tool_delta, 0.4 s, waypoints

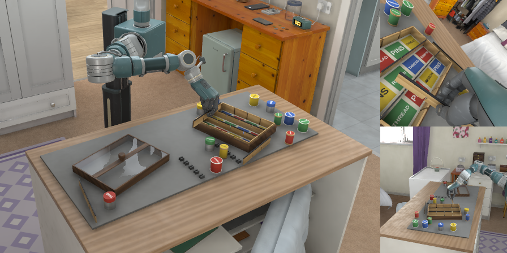R 108 859 1527, 2 100 -3, 84 -3 -53, 0, tips 14 39 124, 23 53 125, 5 52 125, -10 43 56, -22 42 51. Base. Camera 1913, 2 52 85, 100 -4 0

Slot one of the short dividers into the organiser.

R601513513494497506500t501514495i499494497m500492496r500500500l501499501 B500500500
